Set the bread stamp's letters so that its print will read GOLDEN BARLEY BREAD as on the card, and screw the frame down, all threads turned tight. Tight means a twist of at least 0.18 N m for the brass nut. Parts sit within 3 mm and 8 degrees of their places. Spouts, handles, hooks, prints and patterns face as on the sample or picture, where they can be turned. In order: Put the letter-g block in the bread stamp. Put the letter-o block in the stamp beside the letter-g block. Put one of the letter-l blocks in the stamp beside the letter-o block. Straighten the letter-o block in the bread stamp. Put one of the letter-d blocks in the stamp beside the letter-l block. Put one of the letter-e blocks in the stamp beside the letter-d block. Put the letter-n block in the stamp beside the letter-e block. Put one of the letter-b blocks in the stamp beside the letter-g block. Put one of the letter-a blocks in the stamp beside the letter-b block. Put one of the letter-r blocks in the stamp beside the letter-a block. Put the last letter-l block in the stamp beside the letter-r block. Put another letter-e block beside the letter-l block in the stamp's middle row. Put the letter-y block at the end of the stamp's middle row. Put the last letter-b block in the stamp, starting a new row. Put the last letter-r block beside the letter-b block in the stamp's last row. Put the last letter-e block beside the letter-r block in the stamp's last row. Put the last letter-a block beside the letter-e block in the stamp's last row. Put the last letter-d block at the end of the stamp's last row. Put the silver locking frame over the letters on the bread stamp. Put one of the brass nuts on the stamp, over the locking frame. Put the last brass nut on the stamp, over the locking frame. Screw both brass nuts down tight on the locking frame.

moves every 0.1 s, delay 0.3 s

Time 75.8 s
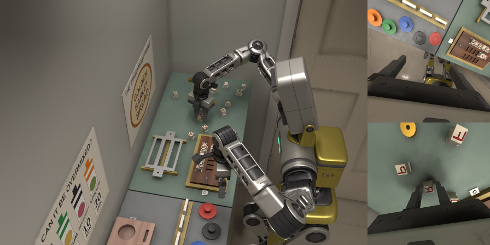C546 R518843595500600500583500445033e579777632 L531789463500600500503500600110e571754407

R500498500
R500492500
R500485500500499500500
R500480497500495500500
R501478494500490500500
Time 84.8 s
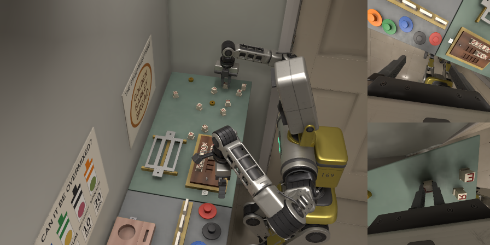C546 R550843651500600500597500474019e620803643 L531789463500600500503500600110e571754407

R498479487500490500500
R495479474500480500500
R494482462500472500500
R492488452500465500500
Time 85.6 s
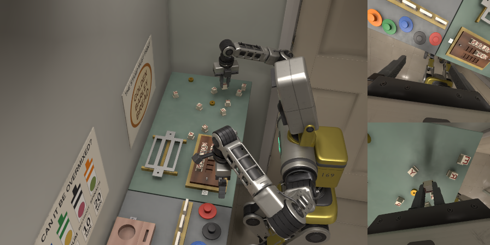C546 R546829628500600501595500532019e612798643 L531789463500600500503500600110e571754407

R490500443499459500500e468481494
R491500444499459500500e464480490
R491501443499458500500
R490500443499458500500
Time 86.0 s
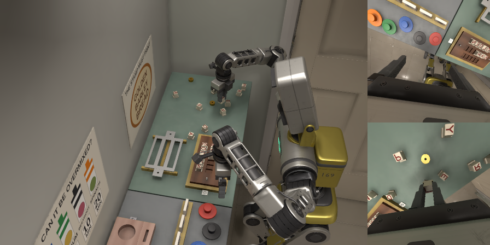C546 R541829603500600501557499582019e599791642 L531788463500600500503500600110e571754407

R490500443499459500500
R491500444500459500500
R491500444500458500500e456484468
R490500443499458500500
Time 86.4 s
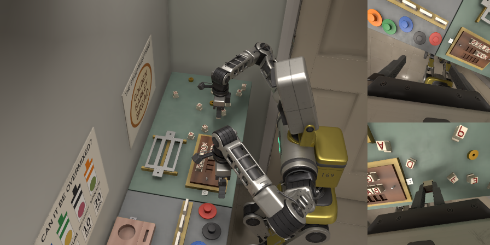C546 R536829579500600500497500600019e580783635 L531789463500600500503500600110e571754407

R490500443499459500500
R491500444499459500500
R491500445499459500500
R492501450499463500500e473497457
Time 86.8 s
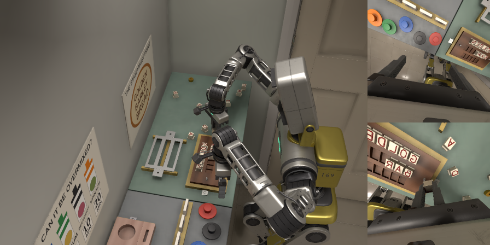C546 R532829554501600501438500579019e560778619 L531789463500600500503500600110e571754407

R493503457499468501500
R495504470499477501500
R497506482500486500500
R498504492500494500500
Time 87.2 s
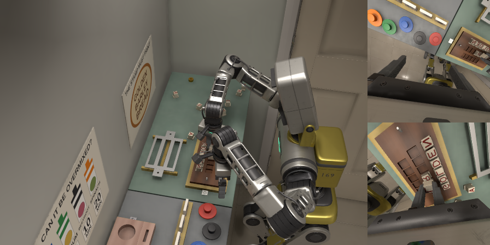C546 R527830532500600500406500533019e547777601 L531789463500600500503500600110e571754407

hold
hold
hold
hold
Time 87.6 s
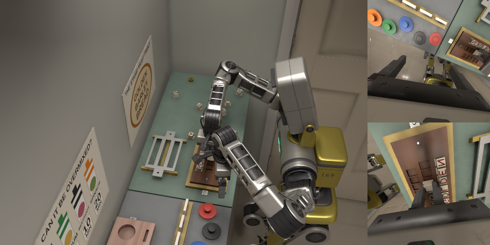C546 R526831527500600500402500521019e545779596 L531789463500600500503500600110e571754407

R500507501
R501514501
R500514501
R500512501
R500509500
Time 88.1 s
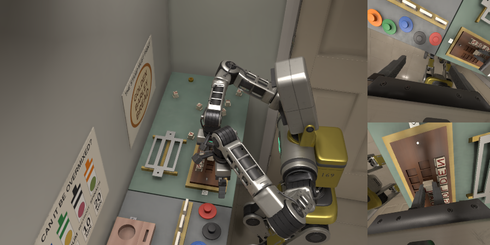C546 R527833527500600500402500521019e544780597 L531789463500600500503500600110e571754407

R500507500
R500505500
R500504500500500500510
R500502500500500500507
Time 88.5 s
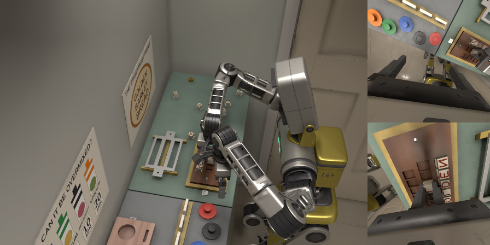C546 R527838527500600500402500521019e544782597 L531789463500600500503500600110e571754407

hold
hold
hold
hold
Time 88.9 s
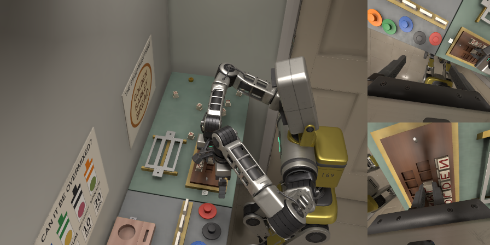C546 R527839527500600500402500521019e544783597 L531789463500600500503500600110e571754407

R500499500
R500489500
R500480501
R502480506
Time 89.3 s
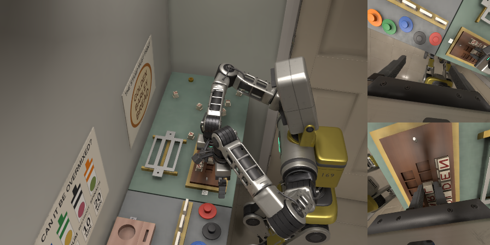C546 R527839527500600500402500521026e544783597 L531789463500600500503500600110e571754407

R503485514500500500509
R506492527500499500500e513496525
R509497540500498500500e520500537
R512499551500497500500e528505546
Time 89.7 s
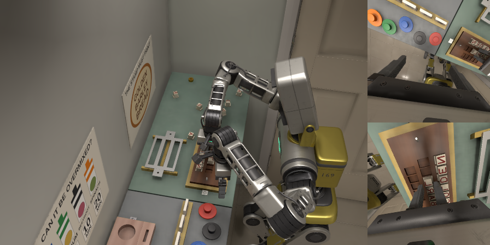C546 R527832530500600500402500521035e546780600 L531789463500600500503500600110e571754407

R514500557500497500500e535509549
R514500559500497500500e541510548
R514500560501497499500
R514500560501497499500
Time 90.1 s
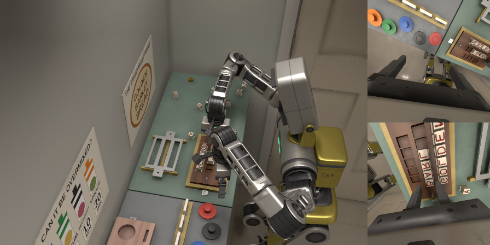C546 R533831551499600500402500517035e558782619 L531789463500600500503500600110e571755407

R514501559501497500500
R514500559501496500500
R513500560
R513503560500497499500
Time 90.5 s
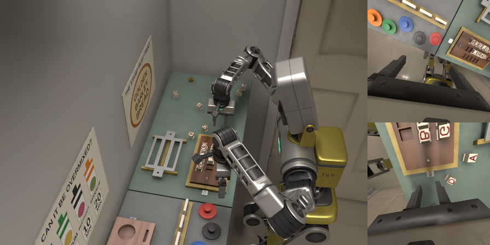C546 R540831577500600500401500513035e580788636 L531789463500600500503500600110e571754407

R513506559500497500500
R512509554501497500500
R511510546501498500500
R507509532501498500500
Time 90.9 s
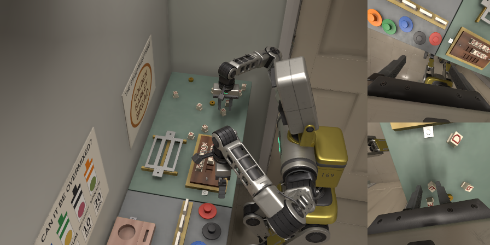C546 R546832603500600499400500508035e604796643 L531789463500600500503500600110e571754407

R504507519
R502504509
hold
hold
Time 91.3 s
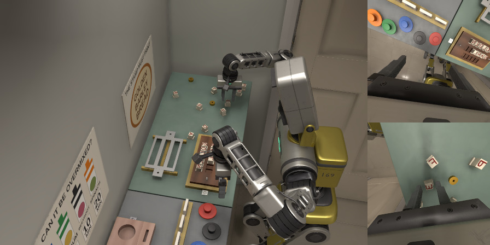C546 R551836617500600500400500505035e615799643 L531789463500600500503500600110e571754407

hold
R499509500
R499516500
R500515500
R500510500
